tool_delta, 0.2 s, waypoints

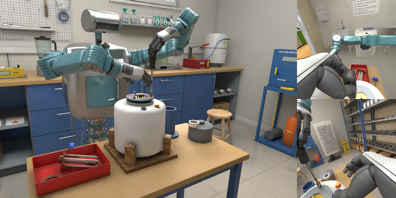R -34 152 838, 19 57 80, 97 0 -24, 46, tips 15 16 124, 21 77 126, 4 77 125. L 24 39 974, -47 84 27, 50 1 86, 23, tips 16 -29 124, 22 -66 125, 5 -67 125. Base. Camera 1243, 1 26 97, 100 -3 0

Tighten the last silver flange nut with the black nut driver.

R500500500500500500501t500500500 L500500500494500507485t508450469i498535482m500519492 B500500500
